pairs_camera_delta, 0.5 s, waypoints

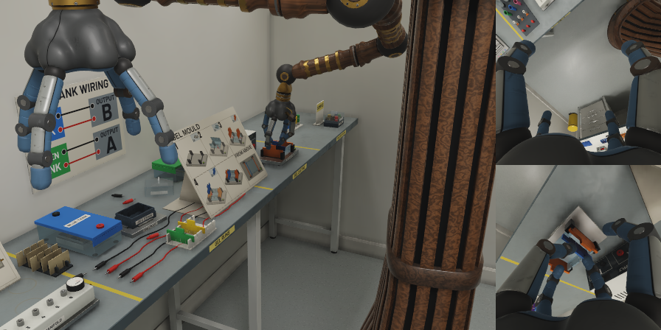R 119 -104 2019, -12 90 43, -88 -30 38, 24, tips 0 -19 178, 72 0 179, 0 25 181, -59 0 179. L -209 -25 658, 2 94 35, 27 -34 90, 195, tips 0 110 179, 110 0 179, 0 -110 179, -110 0 179. Base. Camera 702, -2 -94 -35

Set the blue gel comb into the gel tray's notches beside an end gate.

R: position x=-1 y=+4 z=+2 rotation rx=-1.2 ry=+0.9 rz=-2.5 grip=-14 thumb thumb_x=+0 thumb_y=-2 thumb_z=+1 index index_x=-1 index_y=+0 index_z=+0 middle middle_x=+0 middle_y=-7 middle_z=-3 ring ring_x=+1 ring_y=+0 ring_z=+0 | L: position x=+0 y=+0 z=+0 | base forward=+0 left=+0 turn_left=+0.0
